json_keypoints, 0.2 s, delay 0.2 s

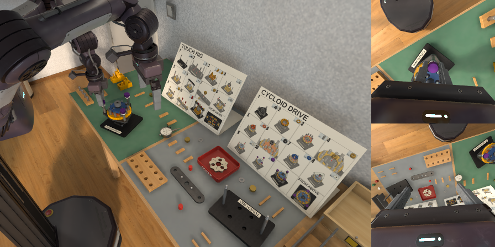R 485 -242 399, 0 0 -100, 0 100 0, 110. L 377 147 139, 0 0 -100, 40 92 0, 25. Base. Camera 297 -854 869, 33 65 -68, 89 -45 0
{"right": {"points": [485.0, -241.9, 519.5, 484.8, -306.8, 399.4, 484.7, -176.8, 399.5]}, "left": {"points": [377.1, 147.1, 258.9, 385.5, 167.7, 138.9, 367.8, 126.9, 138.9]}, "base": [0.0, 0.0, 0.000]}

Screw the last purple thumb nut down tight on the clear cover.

{"right": {"points": [485.1, -241.9, 519.6, 484.9, -306.9, 399.6, 484.9, -176.9, 399.6]}, "left": {"points": [377.2, 147.1, 258.2, 387.0, 149.8, 138.2, 367.0, 145.5, 138.2]}, "base": [-0.2, 0.0, 0.000]}
